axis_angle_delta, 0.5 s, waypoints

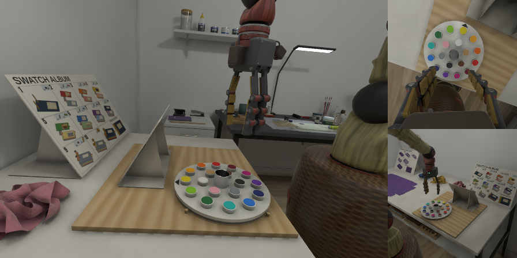R 389 259 200, 0 0 -100, 75 -66 0, 73. Base. Camera 334 701 299, 35 -89 -28, -92 -38 8

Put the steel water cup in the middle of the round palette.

done
